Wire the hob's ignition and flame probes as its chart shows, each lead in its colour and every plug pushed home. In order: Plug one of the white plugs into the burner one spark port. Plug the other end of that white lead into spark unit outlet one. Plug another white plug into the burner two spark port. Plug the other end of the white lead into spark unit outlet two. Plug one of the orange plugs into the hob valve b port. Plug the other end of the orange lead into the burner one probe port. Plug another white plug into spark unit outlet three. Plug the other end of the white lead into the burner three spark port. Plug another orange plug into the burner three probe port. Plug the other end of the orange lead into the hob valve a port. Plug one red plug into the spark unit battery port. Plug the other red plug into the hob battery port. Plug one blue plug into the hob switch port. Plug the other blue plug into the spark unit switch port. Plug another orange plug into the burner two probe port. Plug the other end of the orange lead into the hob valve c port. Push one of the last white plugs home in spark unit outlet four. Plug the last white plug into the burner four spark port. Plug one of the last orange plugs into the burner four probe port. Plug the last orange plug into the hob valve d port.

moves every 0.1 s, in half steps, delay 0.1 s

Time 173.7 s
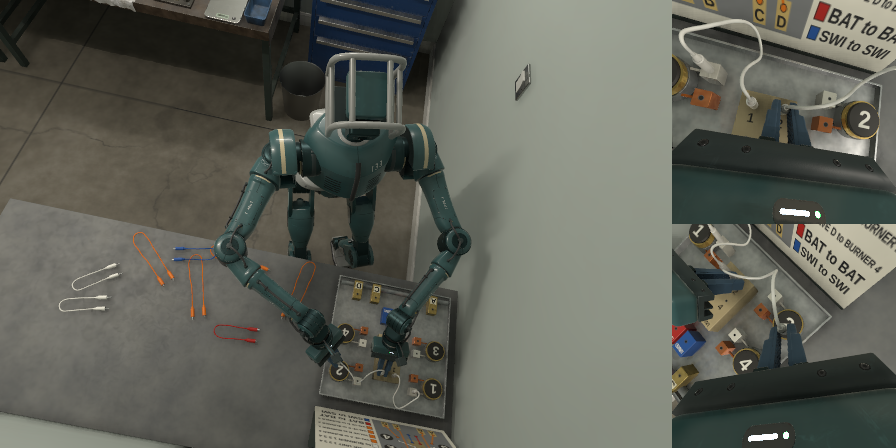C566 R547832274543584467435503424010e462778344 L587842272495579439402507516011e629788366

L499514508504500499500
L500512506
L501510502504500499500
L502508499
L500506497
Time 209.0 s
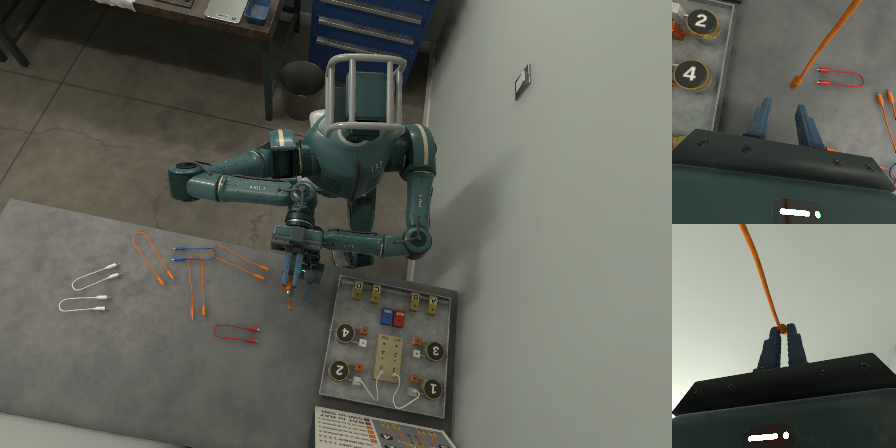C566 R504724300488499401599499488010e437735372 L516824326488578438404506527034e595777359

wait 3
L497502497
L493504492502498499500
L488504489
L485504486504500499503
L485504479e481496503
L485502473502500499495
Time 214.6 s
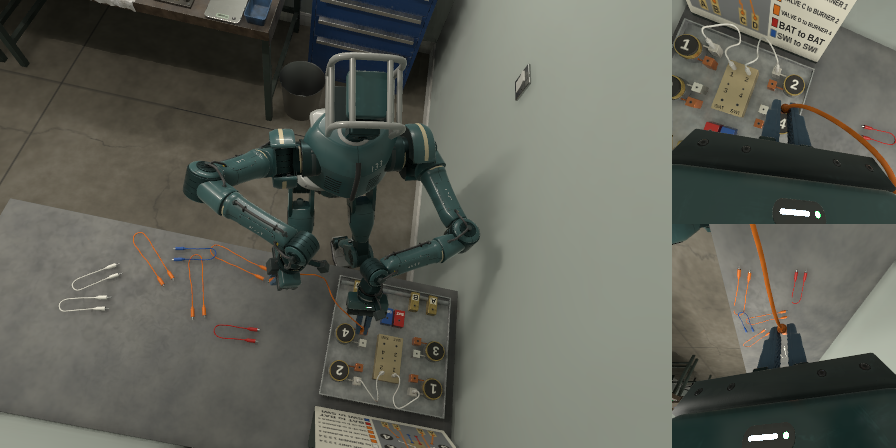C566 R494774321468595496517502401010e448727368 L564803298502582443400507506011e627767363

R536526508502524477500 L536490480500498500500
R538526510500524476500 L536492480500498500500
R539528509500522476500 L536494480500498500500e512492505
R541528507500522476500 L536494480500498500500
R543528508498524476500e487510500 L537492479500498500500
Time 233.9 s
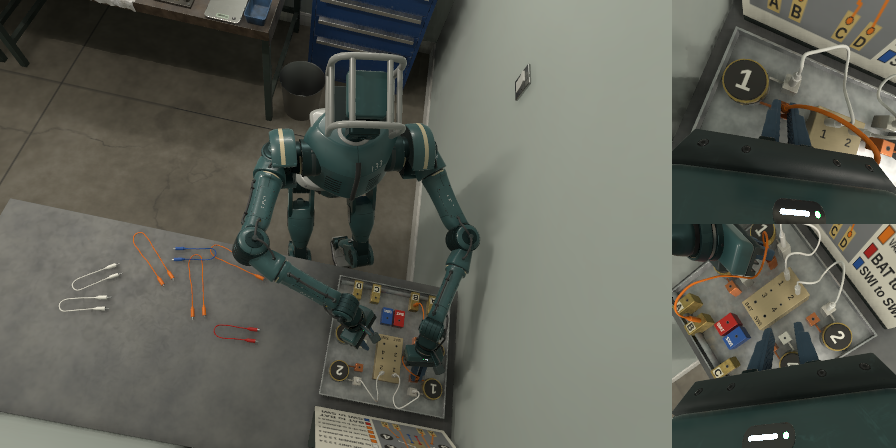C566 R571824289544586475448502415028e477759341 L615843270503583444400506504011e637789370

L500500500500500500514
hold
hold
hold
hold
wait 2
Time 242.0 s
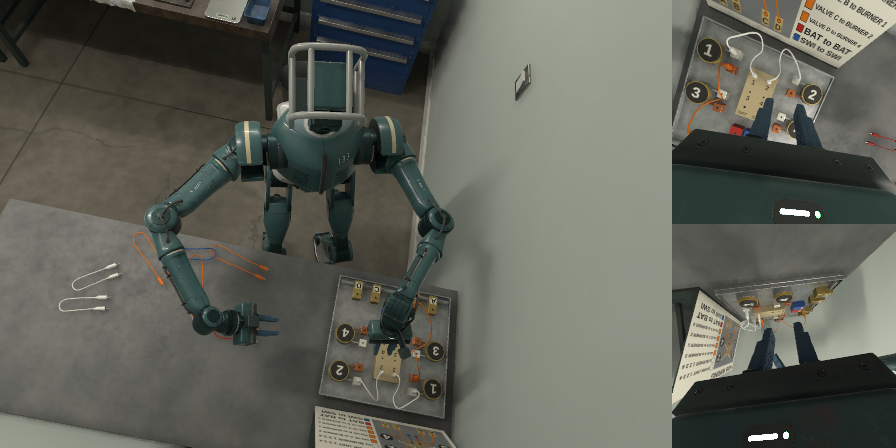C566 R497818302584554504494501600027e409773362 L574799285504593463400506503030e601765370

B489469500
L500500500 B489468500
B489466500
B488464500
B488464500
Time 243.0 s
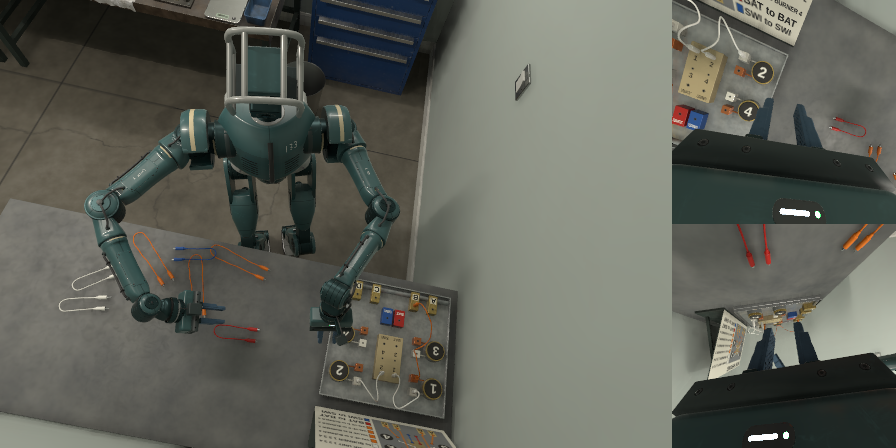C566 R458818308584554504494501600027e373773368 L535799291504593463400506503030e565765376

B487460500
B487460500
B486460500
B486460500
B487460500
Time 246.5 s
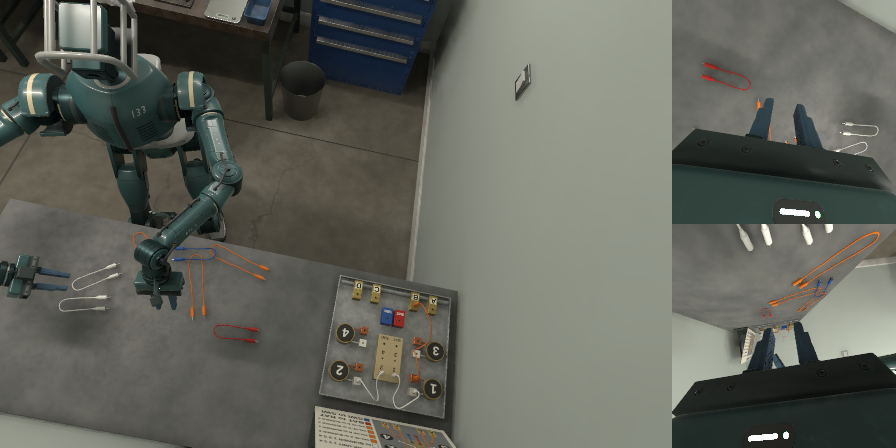C566 R348818326584554504495501600027e262773386 L424799309504593463400506503030e454765393

hold
hold
R503508500 L492500507500502500500
R506516500 L482500516497504500504
R508526501 L473502523494508500500
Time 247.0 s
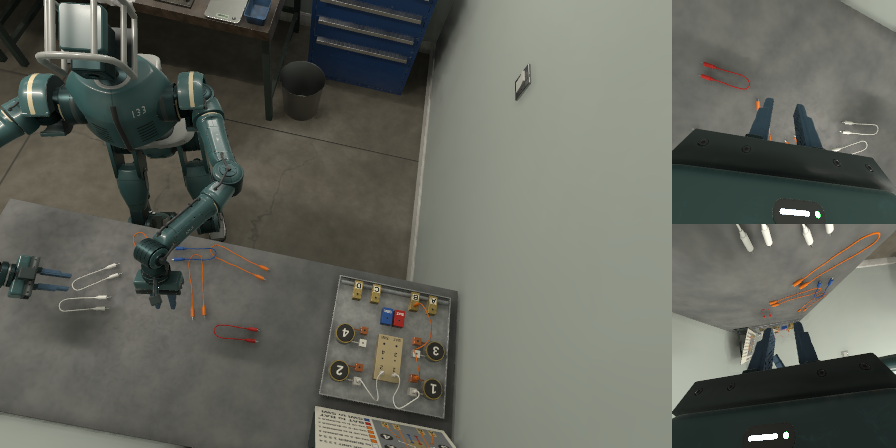C566 R348819326584554504495501600027e263773386 L423799310504593463400506504030e455765394

R510534502 L462504530494510500500
R511544501 L453504538493512501500
R514548498500498500500 L444506543493512501500
R516548500 L444508545493512501500
R513548500 L441508545494512502500
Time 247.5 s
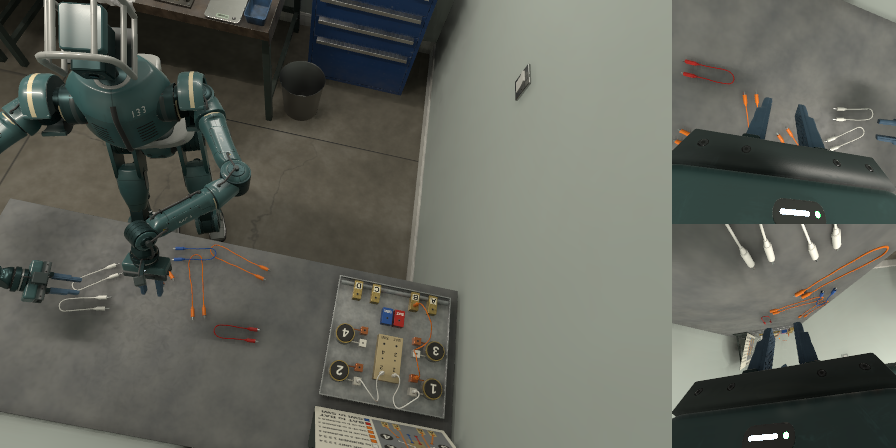C566 R351830326584554505494501600027e265778384 L411800319500590456401506514034e460767396

R511546501 L441508545494512502500
R510544499500500500500e511536498 L440508547496512501500e497500500
R511542501 L440510547496510501500
R508540501 L443508544496510501500
R507538502500500500500 L444510545496508501500
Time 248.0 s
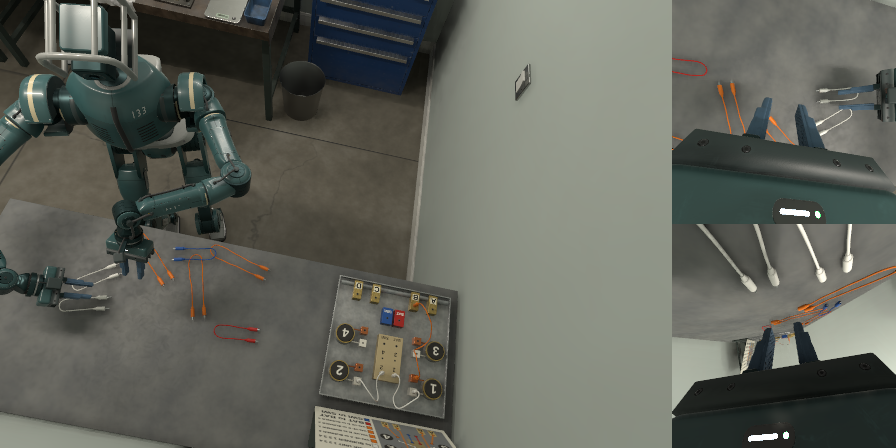C566 R355843326584554505493501600027e270787383 L393803333493587451403506525034e459769395

R506538500 L441512545496508501500
R504534499 L440512544496508501500
R504532499 L441512545498506501500
R503532500 L443512544498506501500
R500530500 L443514544e467498486
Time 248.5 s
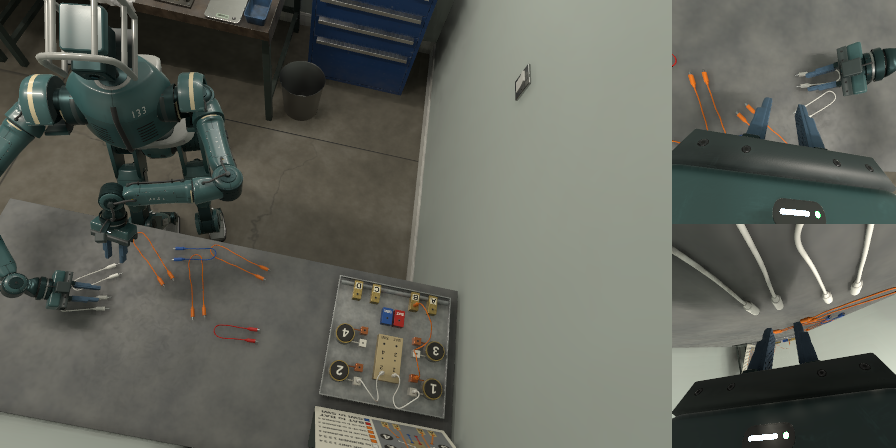C566 R356852327584554506493500600027e272792383 L379806344489586449405506530034e454770393

R498528501 L443516544498504501500
R500526500e508520501 L443516541497504500500
R500522500 L450516537
R499516498 L458512531500502500500
R500510500 L470508523
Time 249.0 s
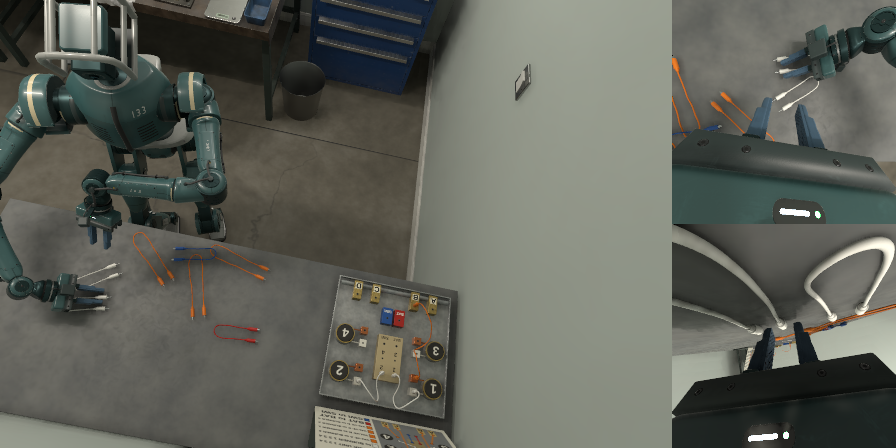C566 R356859326584554505493500600027e275796383 L364810355488585448406507533034e443772389

R501508502 L477508517498502501500
R500504500 L488504508
hold
hold
R500500500500500500472
L500500500
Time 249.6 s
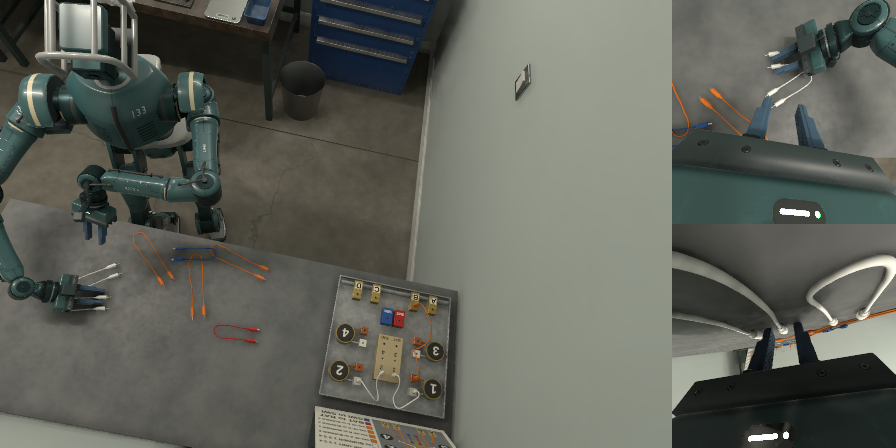C566 R356861327584554505493501600027e275797383 L360811358487584448406506534034e439773389

hold
hold
hold
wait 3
R500492500
R497480500
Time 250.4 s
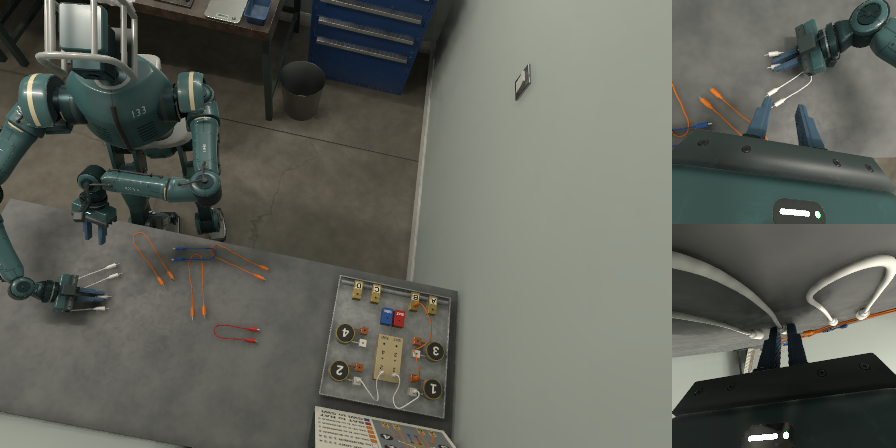C566 R356861327584554505493501600011e275797383 L360811358487584448406506534034e439773389

R497468500
R497460500
R497452500
R500444500
R501440502501498502500
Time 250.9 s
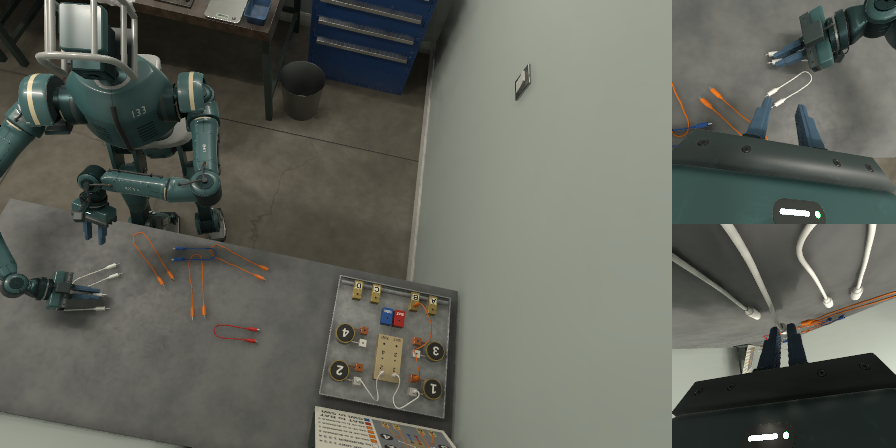C566 R355852327584554505493501600011e272793383 L360811358487584448406506534034e439773389

R503440503
R504440502
R507442502500500503500
R508442501
R508442501500498503500
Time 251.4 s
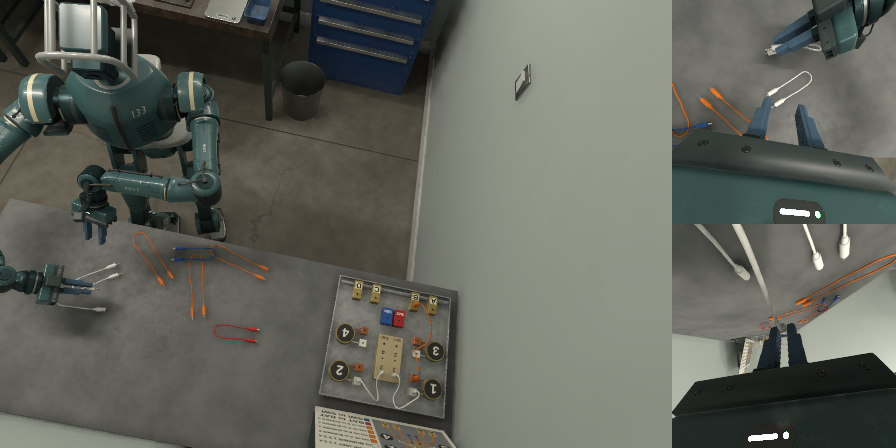C566 R356835327583555506493500600011e269785383 L360811358487584448406506534034e439773389

R510440502500498506500
R511442504500498506500
R511442504
R510442502500500503500e502464496
R508440503500500506500
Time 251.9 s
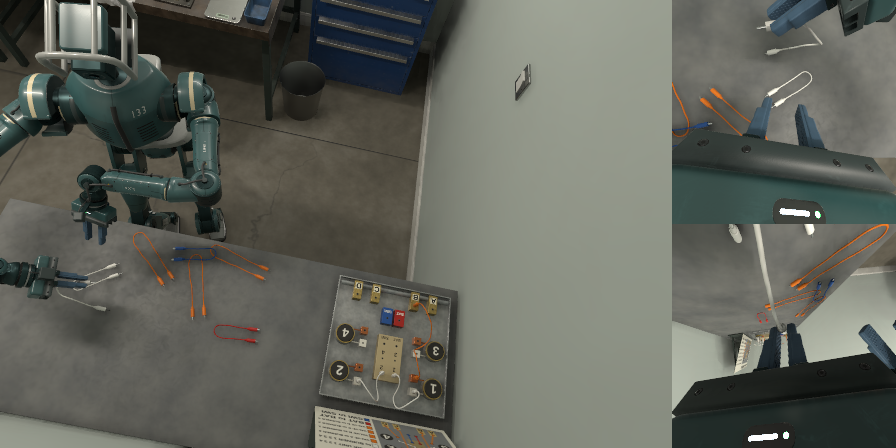C566 R359819328581558507491500600011e268777382 L360811358487584448406506534034e439773389

R508440503500500506500
R507442502498500504500
R506442500500498503500
R505442503500500503500
R505442503500500503500
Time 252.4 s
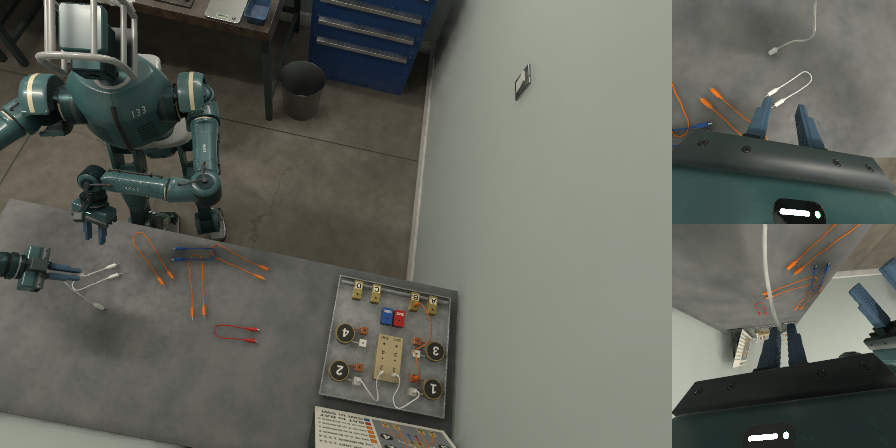C566 R360803328578562507491501600011e270768381 L360811358487584448406506534034e439773389

R505440503498500504500
R505438503500500506500
R504442505e511464498
R505442503500500503500
R507440505500500503500
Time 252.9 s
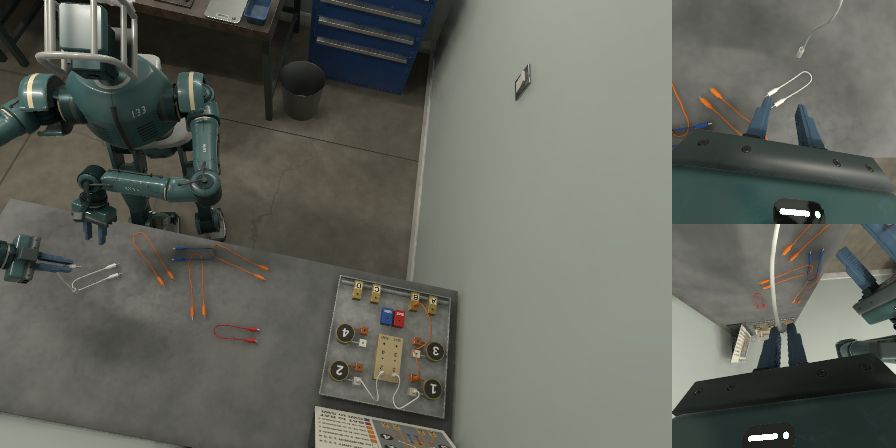C566 R362786329576565506491501600011e272760380 L360811358487584448406506534034e439773389

R507440505500500503500
R505450503500500503500
R503460503500500503500
R503468503500500503500
R503478503
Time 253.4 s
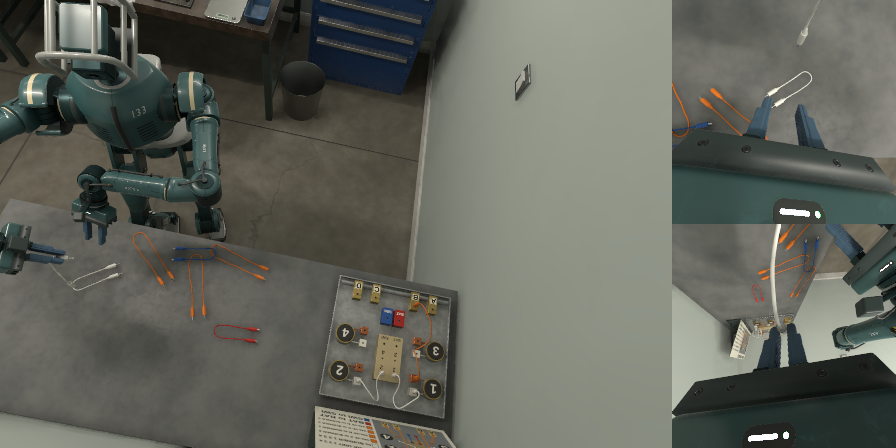C566 R363772330574567506491501600011e276752380 L360811358487584448406506534034e439773389

R502488499
R500496500
hold
hold
hold
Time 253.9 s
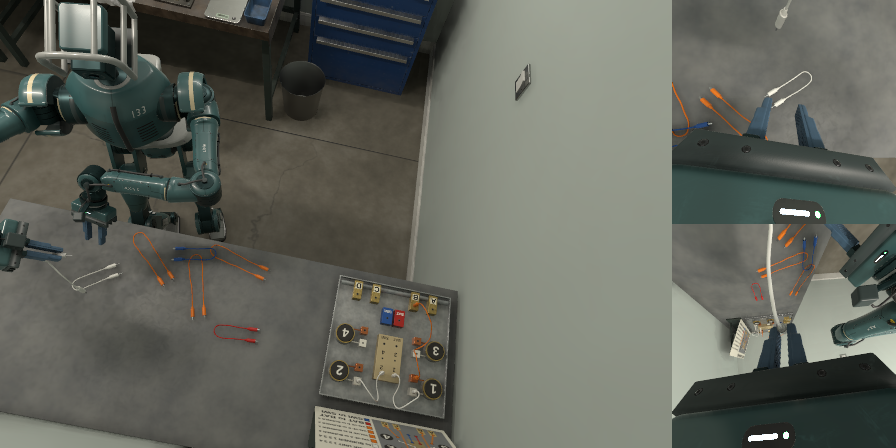C566 R363769331573568506491500600011e277751380 L360811358487584448406506534034e439773389

hold
hold
hold
hold
hold
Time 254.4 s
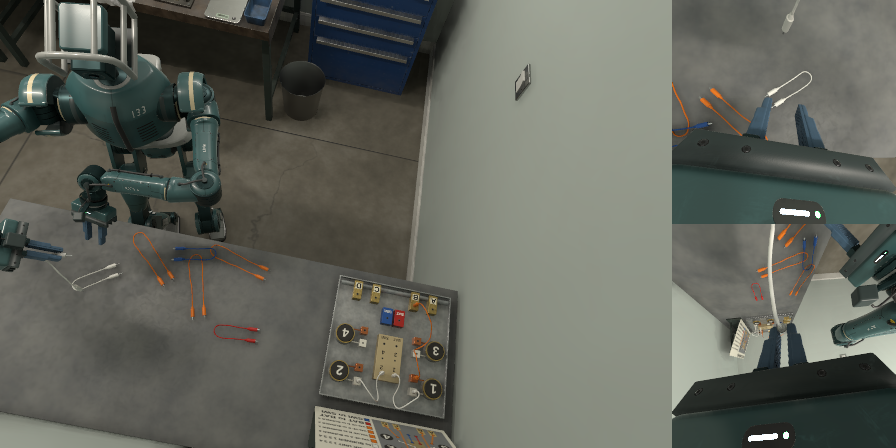C566 R363769331573568506491500600011e277751380 L360811358487584448406506534034e439773389

hold
hold
hold
hold
hold
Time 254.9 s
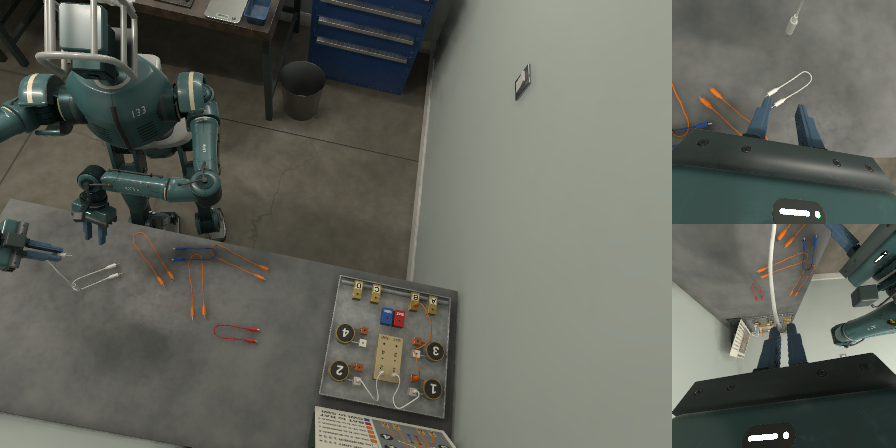C566 R363769331573568506491500600011e277751380 L360811358487584448406506534034e439773389

hold
hold
hold
hold
hold
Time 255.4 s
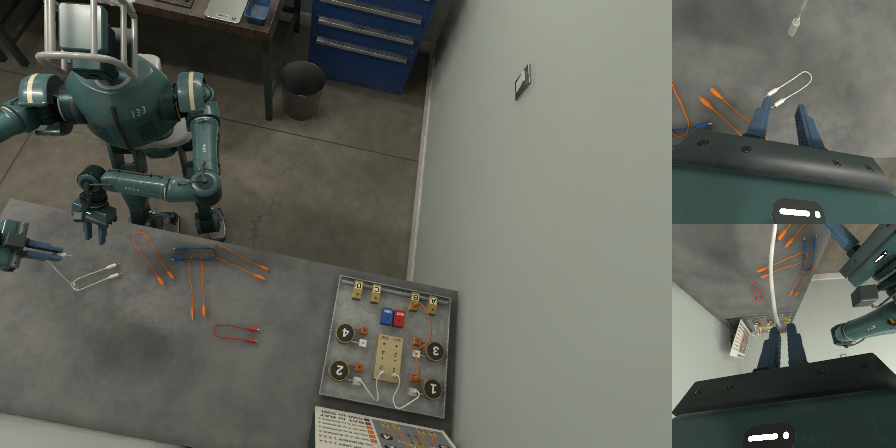C566 R363769331573568506491500600011e277751380 L360811358487584448406506534034e439773389

hold
hold
hold
hold
hold
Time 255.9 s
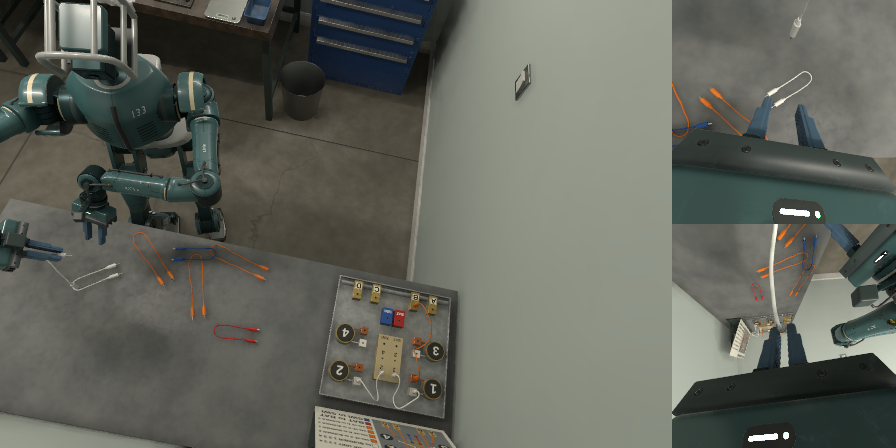C566 R363769331573568506491500600011e277751380 L360811358487584448406506534034e439773389

hold
hold
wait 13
L498504494
L495510485
L493514477
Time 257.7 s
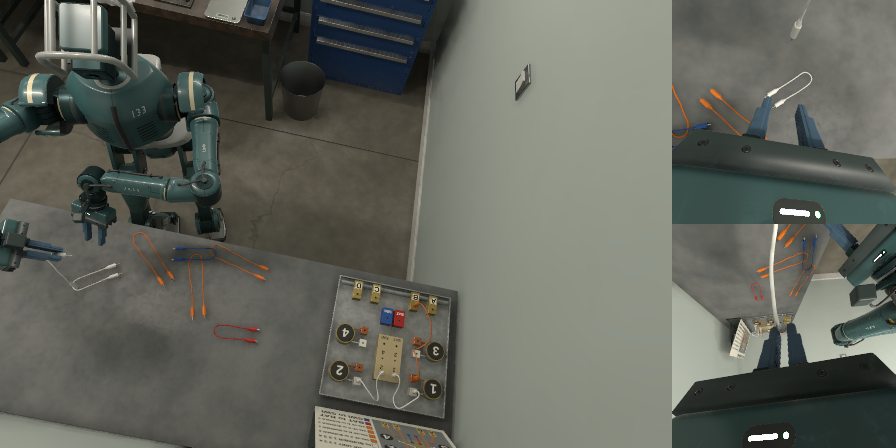C566 R363769331573568506491500600011e277751380 L360812357487584448406506534034e439773388

L492516470
L490518461497500500500
L489520454e487502498
Re500494503 L488520452498500501500
L485516449
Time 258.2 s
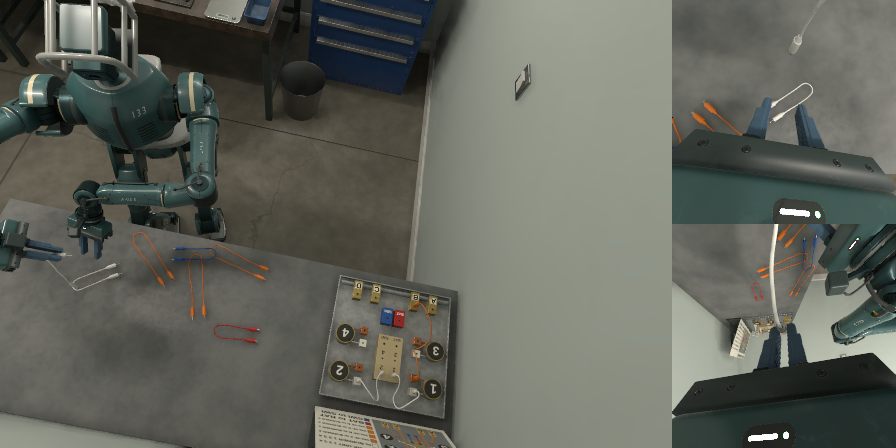C566 R363769331573568506491500600011e277751380 L357817347487584447406507534034e436775388

L485512449
L484512451
L484510451
L482506452498500501503
L486502456
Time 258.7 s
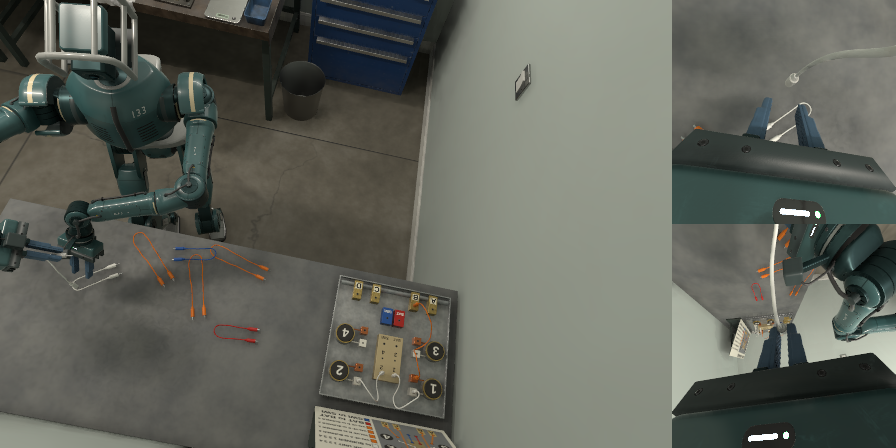C566 R363769331573568506491500600011e277750380 L353820333486584447406506534034e429777387

L489500462500500500496
L492500472
L494500481
hold
L499500498
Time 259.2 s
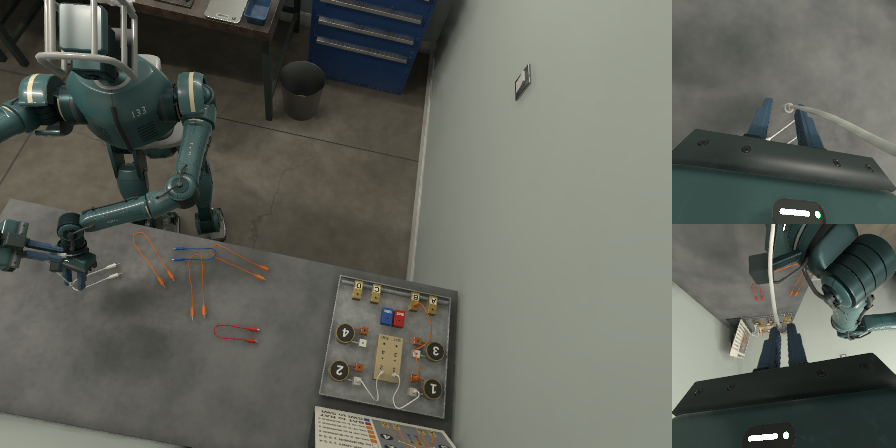C566 R363769331573568506491500600011e277750380 L350820324486584447406506534033e422777387

hold
hold
L500500500
hold
hold
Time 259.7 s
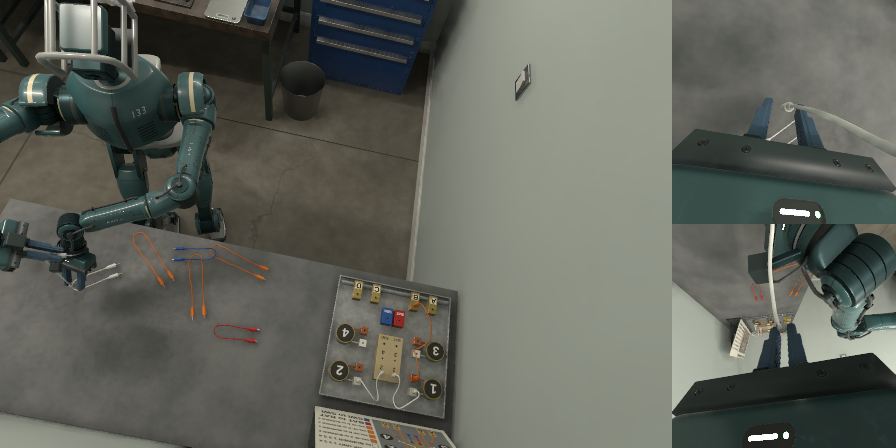C566 R363769331573568506491500600011e277750380 L350820324486584447406506534033e422777387

L500500500500500500468
hold
hold
hold
hold
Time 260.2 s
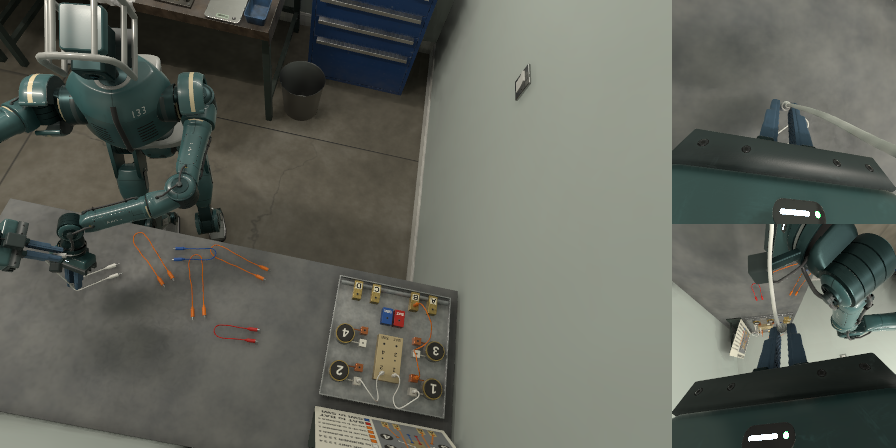C566 R363769331573568506491500600011e277750380 L350820324486584447406506534012e422777387

hold
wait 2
R497502500500496503500 L503500500
R493504501498490504500 L506498498498500501500
R489506502498484507500 L510498497497498500500
R486506502498480510500 L513498497497496500500
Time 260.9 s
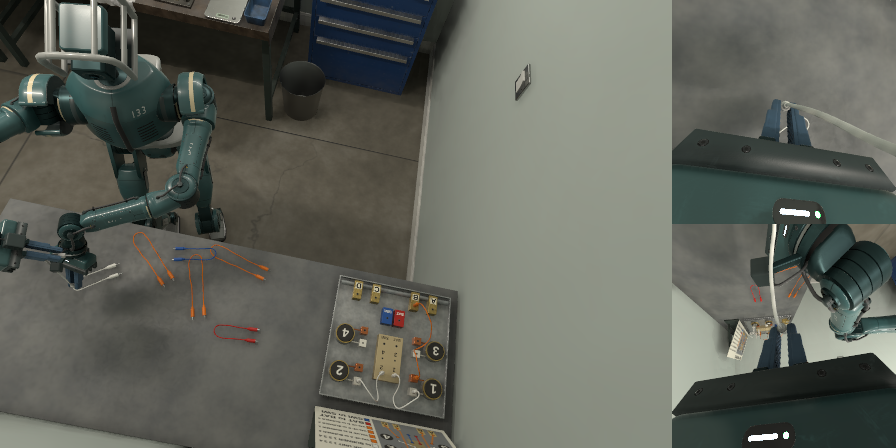C566 R362769331572569508488501599011e278750380 L351820324486583446406506534011e423777387

R481508503498476513500 L519496497498496501500
R480510501496472514500 L523494496498496501500
R480512501495472515500 L522494495498494501500
R479514500495472515500 L522494495499494498500
R482512500493470514500 L521494497499496498500
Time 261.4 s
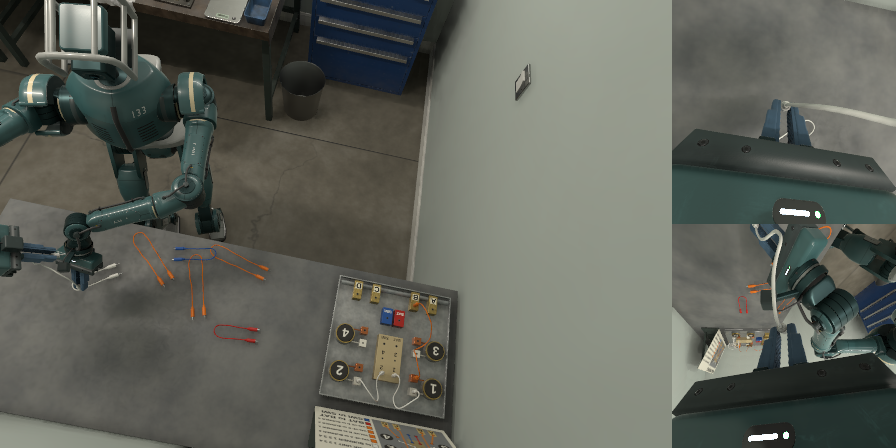C566 R356772332560577522465501594011e285749377 L356819323488582444405506530011e427777387

R483512499492470515500 L523494496498496501500
R485512497492472515500 L523494496498494501500
R485514497490472513500 L523496496500494500500e517490501
R487514498490472513500 L523494496500494500500
R490512498489472512500e521488497 L523494496500496500500
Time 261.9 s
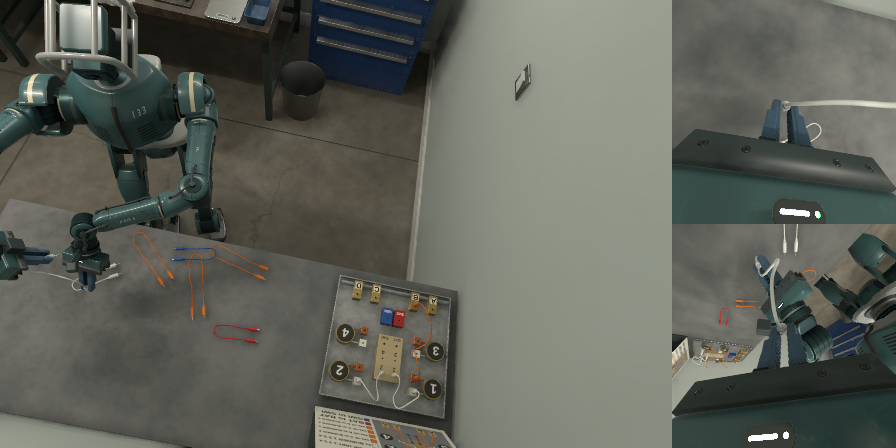C566 R350776331542586530440502580011e294747375 L362818323491582443403506525011e431776387

R492512497488472513500 L524496498500496500500
R492514494486472512500 L526496496500494500500
R495516491486472512500 L526496496500494500500
R496516493486472512500 L526494496500496500500
R498514491485472510500 L524496498500496500500
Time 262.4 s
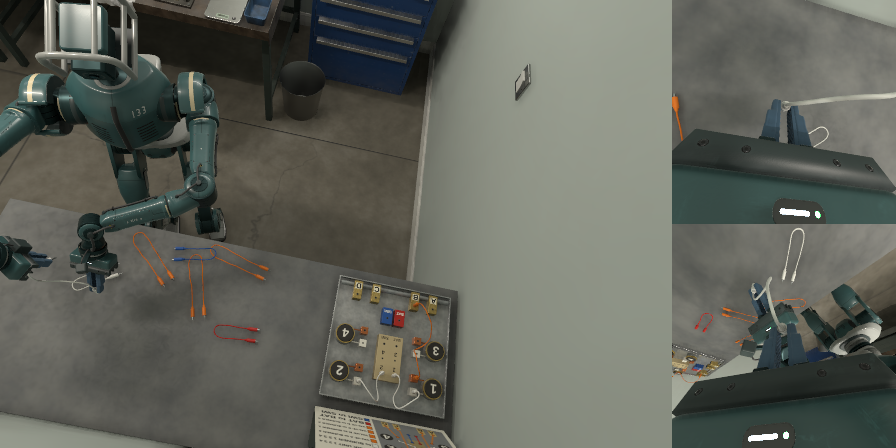C566 R347780329523593528420502561011e299745374 L369816322493581442402506520011e436775388

R498514489484472509500 L523496496500496500500
R500514487482474507500 L525496495500494500500
R502514487482474507500 L525496495500494500500
R502514487482474507500 L526496496500496500500
R505516488481474506500 L526496496500496500500
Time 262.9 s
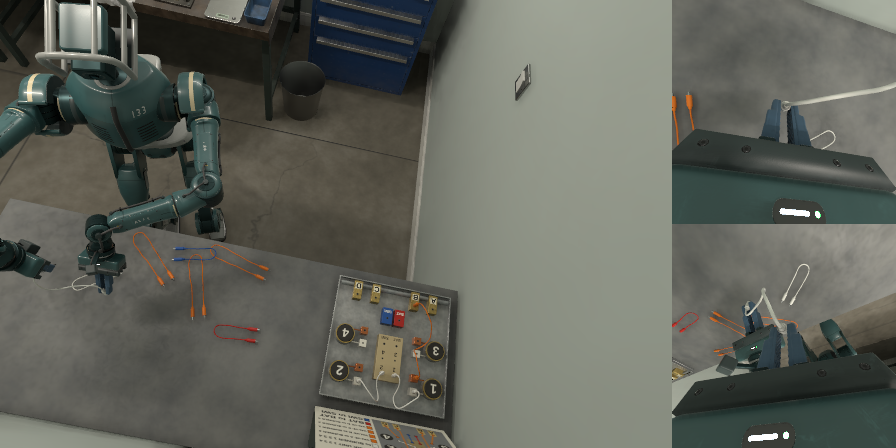C566 R346784325509598517407502538011e301745374 L375815321496581442401506516011e440775389

R505516488480474504500e487494503 L526496496502496499500
R504516486481474503500 L526496496502494499500
R507514486481474503500 L529494496500494500500
R510516487481474503500 L529496496500496500500
R510516487480472501500 L529496496500496500500
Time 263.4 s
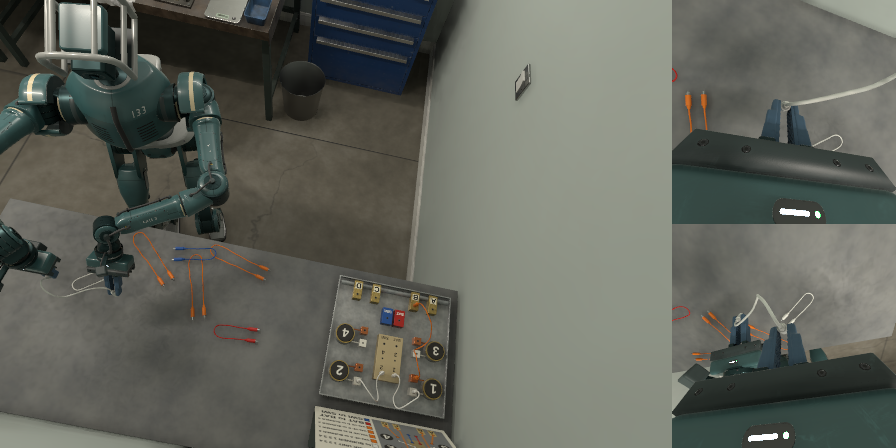C566 R348788320502600501401502512011e298745375 L383814320499582442401506511011e445774390

R511516488482472500500 L529494496500494500500
R512516490483472499500 L530494495502494499500
R513514491482472497500 L532494494503494500500
R515514493483472496500 L534494494e518490506
R516516494483472496500 L536494493500496500500
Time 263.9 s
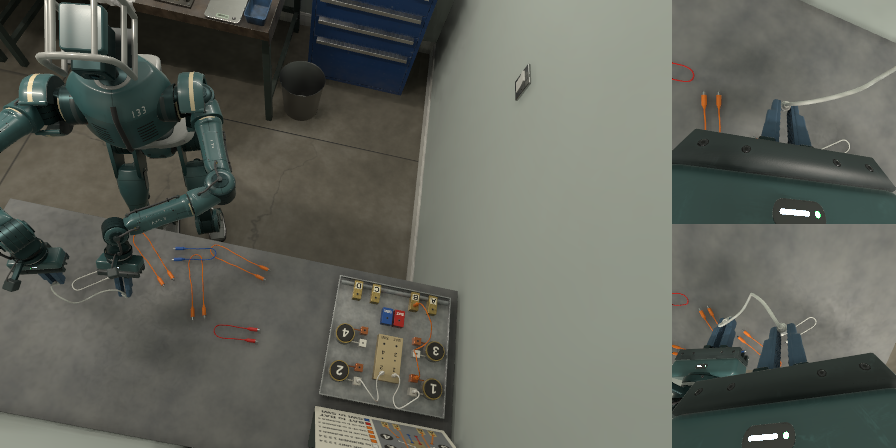C566 R352792316505599484401502485011e293747375 L391813319502582443400506506011e450774391

R520516496483472496500 L537494494500494500500
R523516496485472495500 L537496494500494500500
R527514495486470493500 L539492496500494500500
R532514494486470493500 L543492495500494500500
R537516494488470492500 L544490493500496500500
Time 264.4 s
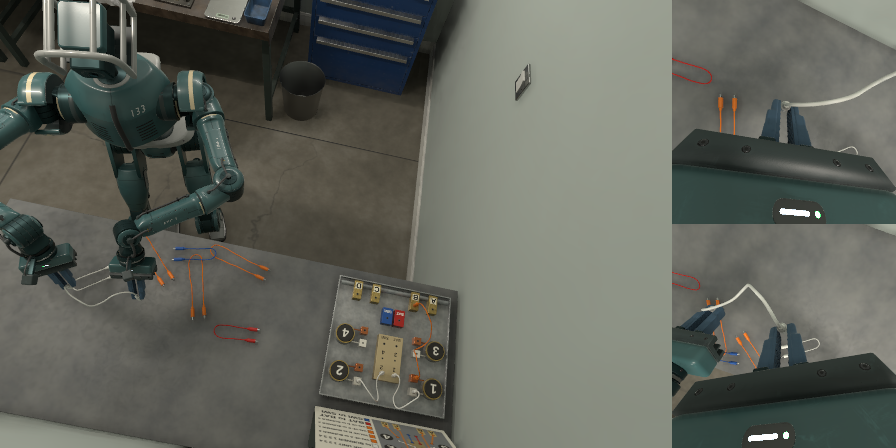C566 R359796314515595472409502458011e288750375 L401811318504582444400506501011e456772394

R540516494488472492500 L546492492500496500500
R544516496488472492500 L546492492500494500500
R546516498488470492500e507516496 L549490492500494500500
R547516496489470491500 L549490492500494500500e523490512
R547514496492470491500 L547490494500494500500
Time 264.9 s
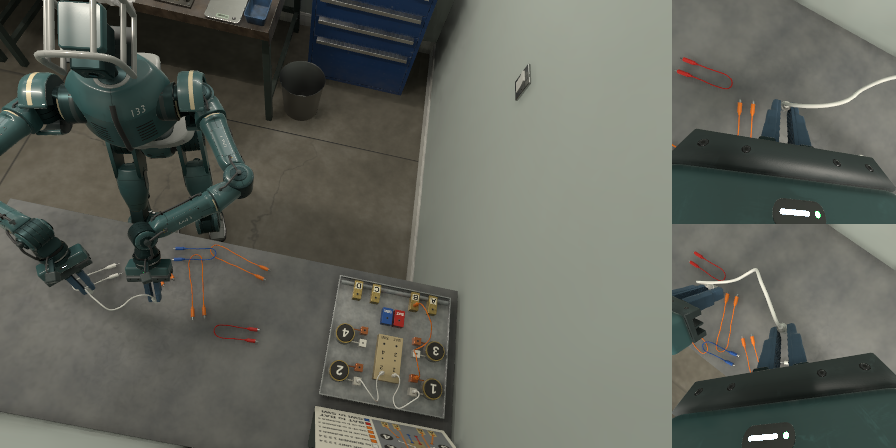C566 R371800312531590468425502434011e288755374 L414808316507582444400506497011e462772397

R544514499493474492500 L543490495
R536514498493478492500 L536494496502496499500
R526508499495484494500 L527496495
R518506500498488494500 L517496496500498500500
L511498498
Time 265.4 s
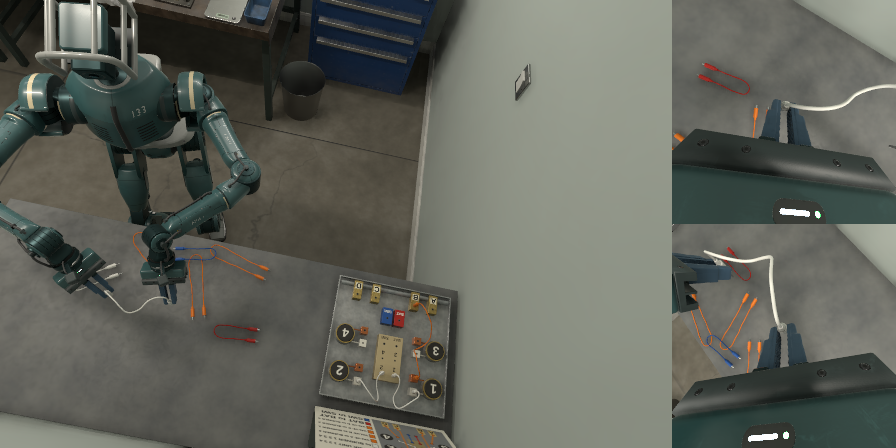C566 R383803312544585471442502419011e291761372 L425806315510583445400507493011e467770400

hold
R500500500
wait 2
B500501500
B501503500
B502506501
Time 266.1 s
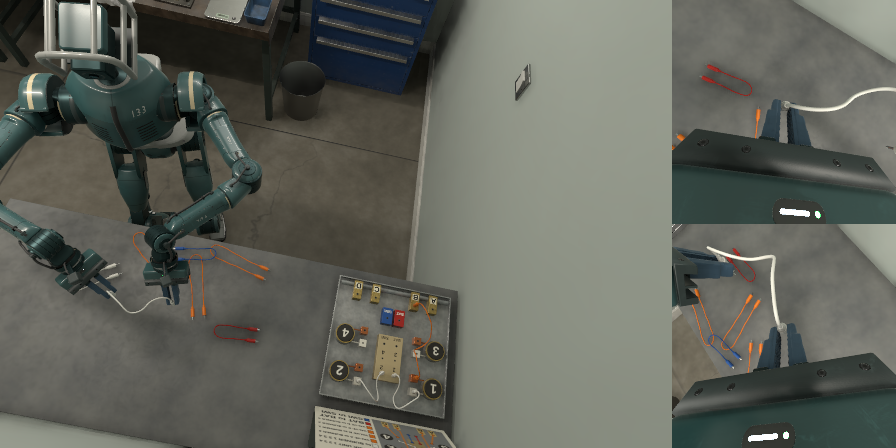C566 R384803312546584471444502417011e292762372 L426806315510583445401506492011e467771400

L500500500 B503508501
B504509501
B505511501
B506514502
B506516502
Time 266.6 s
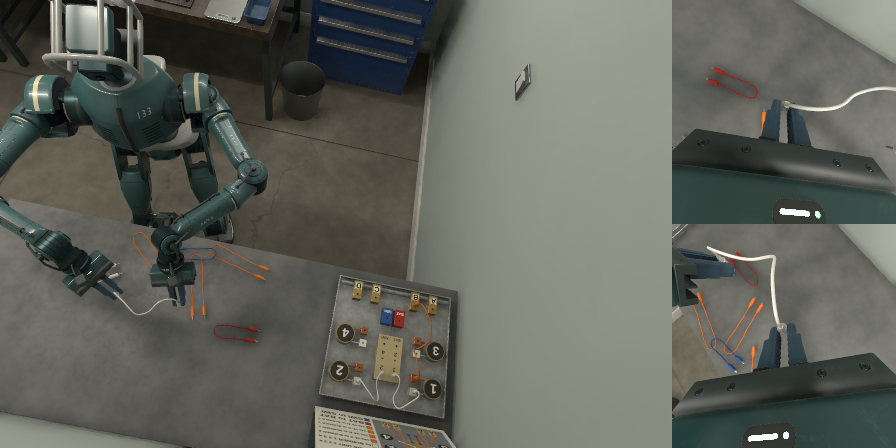C566 R390803311546584472444502417011e297762371 L431806314510583445401506492011e472771399

B507518502
B508520502
B509522503
B509523503
B509524503
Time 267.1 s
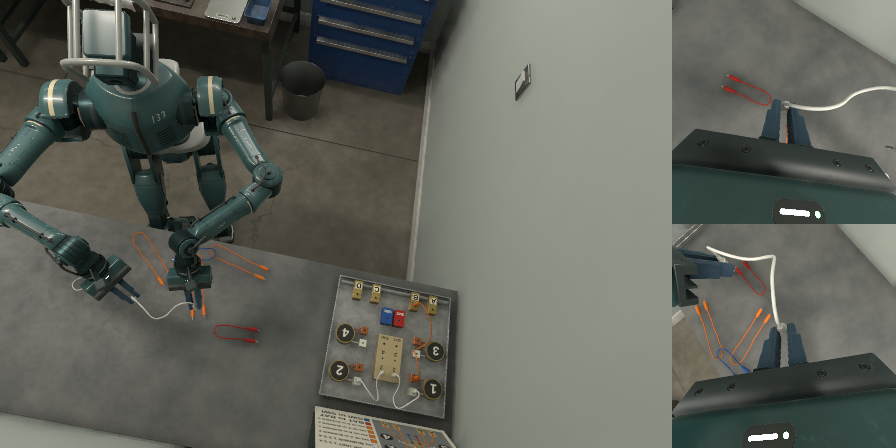C566 R402803309546584472445502416011e309762368 L444806312510583445401506491011e484770398

B510527503
B511528503
B512530503
B513531504
B513533504
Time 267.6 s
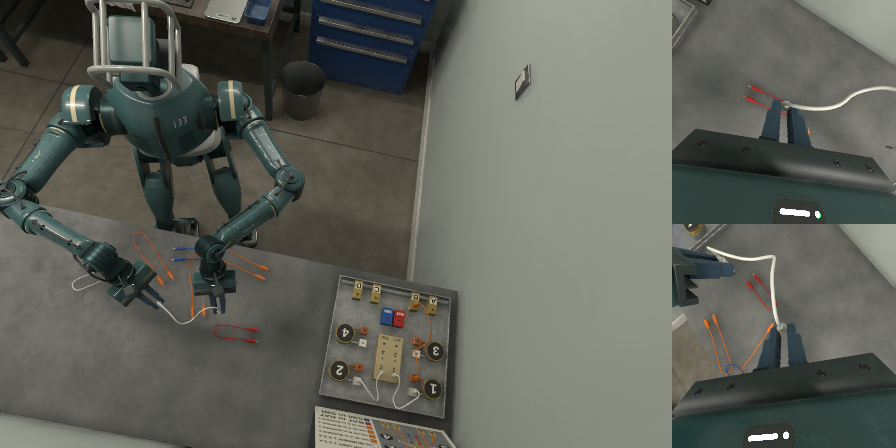C566 R420803306547584473446502416011e326762364 L461806309511583445401506490011e501770396

B513534504
B513535504
B514536504
B515537505
B515537505
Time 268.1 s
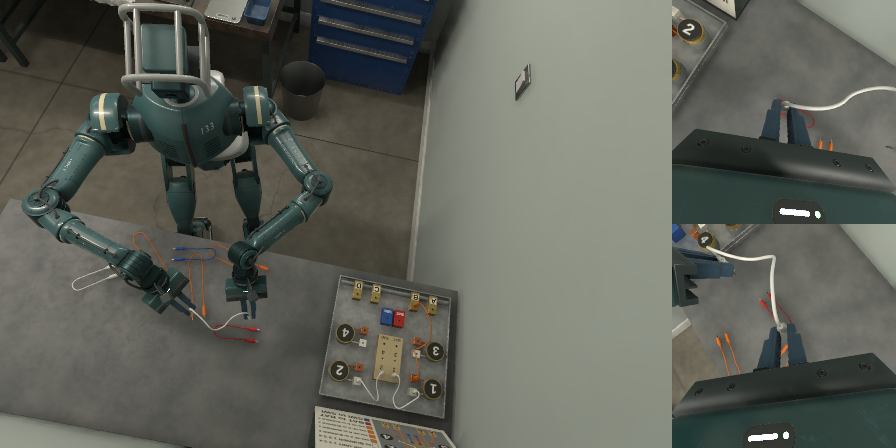C566 R442803302547584473447502415011e347762359 L484806307512583445401506488011e522770394

B515538504
B515539504
B515539505
B515540505
B516540505
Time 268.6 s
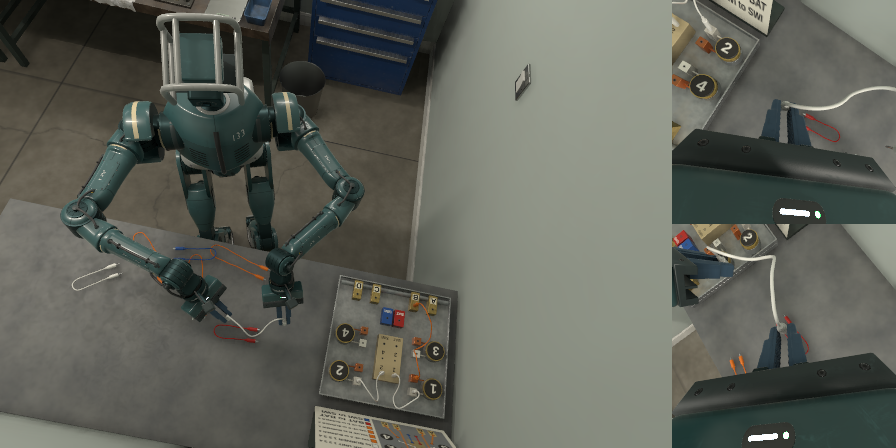C566 R468803299547584474449502414011e372762354 L509806304513583445401506486011e545770392

B516539505
B516540505
B515540504
B515539504
B515539505
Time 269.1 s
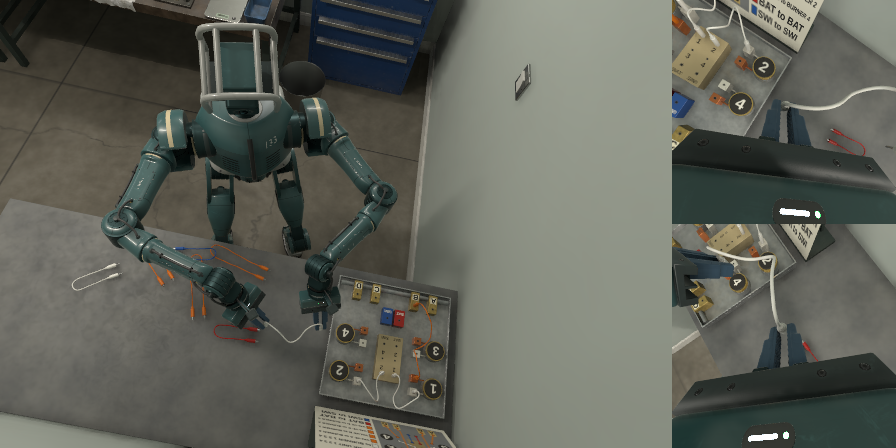C566 R494803296548584475451502413011e397762349 L536806302514583446401506485011e570770390

B515538505
B515537504
B515537504
B514537504
B514535504
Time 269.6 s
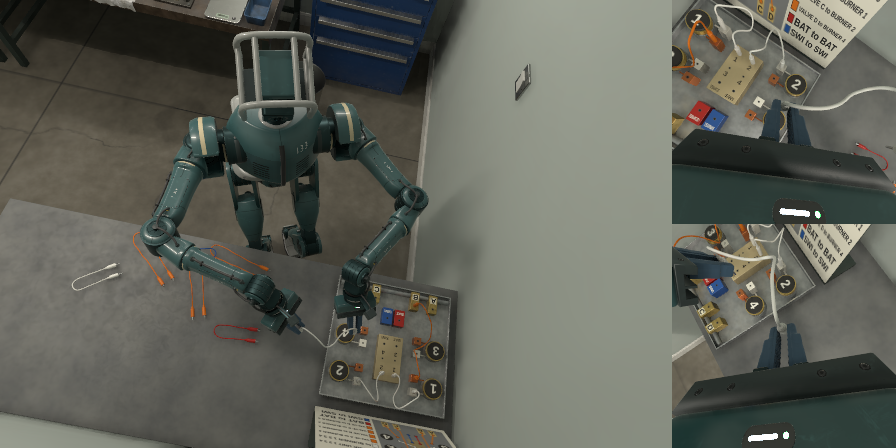C566 R519803293548584476452502412011e421762344 L560806300515583446402506483011e594770389

B513534504
B513533504
B512532504
B512530504
B511529504
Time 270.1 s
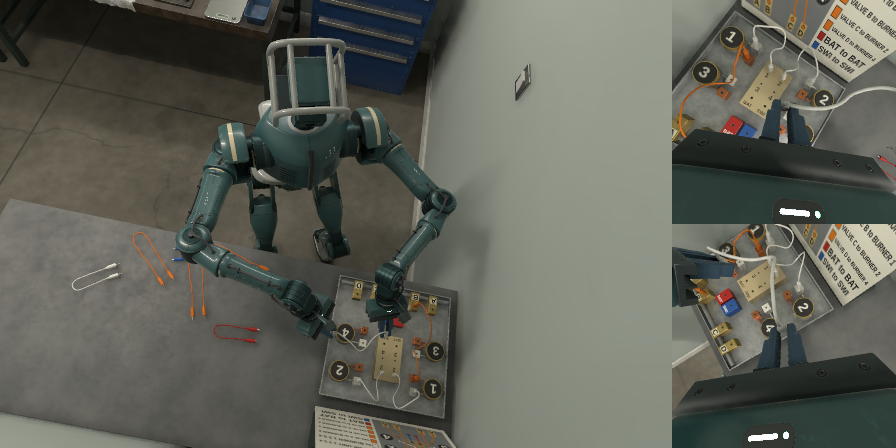C566 R542803291549584477453502412011e443762341 L583806299516583446402506481011e615770388

B511527503
B510526503
B510524503
B509522503
B508520502
